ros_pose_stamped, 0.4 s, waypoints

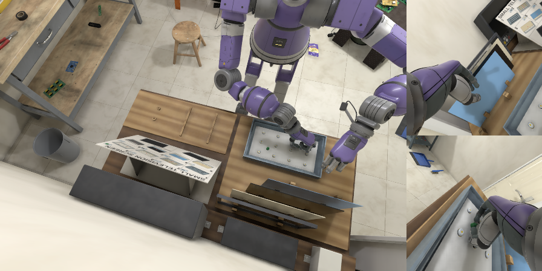R 407 212 866, 31 11 -95, -2 99 11, 8, tips 17 31 106, 18 63 108, 6 43 72, -10 40 64. L 523 264 1062, 34 1 -94, -86 41 -31, 15, tips 15 -32 125, 23 -62 125, 6 -61 125, -10 -40 66. Camera 836 -28 1853, -34 -18 -92, -31 95 -7
right_pose: {position: {x: 0.4073, y: 0.2121, z: 0.8659}, orientation: {x: -0.004, y: 0.986, z: 0.055, w: 0.155}}
right_gripper: {position: 0.0076}
right_thumb: {thumb_x: 0.0172, thumb_y: 0.0305, thumb_z: 0.1064}
right_index: {index_x: 0.0184, index_y: 0.0630, index_z: 0.1082}
right_middle: {middle_x: 0.0064, middle_y: 0.0433, middle_z: 0.0720}
right_ring: {ring_x: -0.0098, ring_y: 0.0400, ring_z: 0.0643}
left_pose: {position: {x: 0.5231, y: 0.2636, z: 1.0623}, orientation: {x: -0.534, y: 0.828, z: -0.089, w: 0.148}}
left_gripper: {position: 0.0145}
left_thumb: {thumb_x: 0.0149, thumb_y: -0.0320, thumb_z: 0.1246}
left_index: {index_x: 0.0235, index_y: -0.0616, index_z: 0.1249}
left_middle: {middle_x: 0.0062, middle_y: -0.0615, middle_z: 0.1252}
left_ring: {ring_x: -0.0100, ring_y: -0.0402, ring_z: 0.0664}

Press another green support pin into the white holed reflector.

right_pose: {position: {x: 0.4054, y: 0.2113, z: 0.8679}, orientation: {x: -0.008, y: 0.994, z: 0.036, w: 0.104}}
right_gripper: {position: 0.0084}
right_thumb: {thumb_x: 0.0172, thumb_y: 0.0309, thumb_z: 0.1063}
right_index: {index_x: 0.0183, index_y: 0.0630, index_z: 0.1085}
right_middle: {middle_x: 0.0064, middle_y: 0.0431, middle_z: 0.0732}
right_ring: {ring_x: -0.0098, ring_y: 0.0402, ring_z: 0.0660}
left_pose: {position: {x: 0.5233, y: 0.2636, z: 1.0621}, orientation: {x: -0.534, y: 0.828, z: -0.089, w: 0.148}}
left_gripper: {position: 0.0138}
left_thumb: {thumb_x: 0.0151, thumb_y: -0.0322, thumb_z: 0.1246}
left_index: {index_x: 0.0235, index_y: -0.0617, index_z: 0.1249}
left_middle: {middle_x: 0.0063, middle_y: -0.0606, middle_z: 0.1247}
left_ring: {ring_x: -0.0100, ring_y: -0.0402, ring_z: 0.0665}
